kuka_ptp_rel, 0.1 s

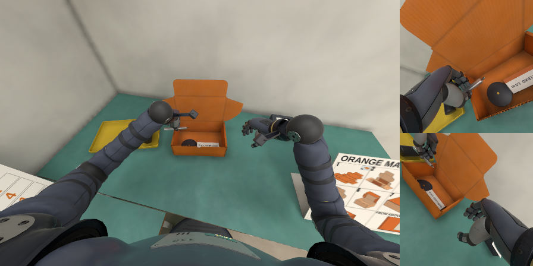R joints 21 28 -14 134 36 -99 16, 456 -169 194, 7 3 -100, 91 40 7, 44, tips 15 17 125, 21 76 126, 4 77 125, -12 77 122, -27 79 109. L joints 37 29 -41 117 20 -100 51, 527 149 148, -1 1 -100, -100 -9 1, 8, tips 17 -40 121, 22 -63 125, 4 -63 125, -12 -62 121, -27 -61 109. Torso joints 726. Base. Head 5 52. Camera 125 6 631, 62 5 -78, 8 -100 0

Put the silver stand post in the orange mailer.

R: PTP_REL {A1 0.06, A2 -0.02, A3 -0.01, A4 -0.02, A5 0.01, A6 -0.05, A7 0.01}
L: PTP_REL {A1 1.42, A2 -2.89, A3 -2.51, A4 -1.66, A5 -1.34, A6 -0.68, A7 1.32}
L: GRIP(0.0)
